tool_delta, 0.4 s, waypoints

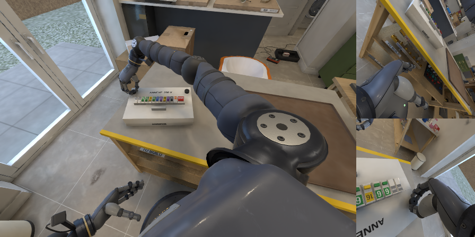R -240 467 540, 1 100 0, -78 1 -62, 17, tips 15 28 124, 24 61 125, 6 60 125, -9 40 60, -21 40 54. L -134 522 55, 98 18 9, 16 -42 -89, 96, tips 15 12 123, 21 -106 124, 4 -106 125, -13 -107 122, -28 -104 102. Base. Head -43 53. Camera 545, 0 80 61, 100 0 0

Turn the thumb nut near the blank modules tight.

R500500500500500549486t502518494i498491497m500493497r500501497l500500498 L501500500 B500500500 E500500
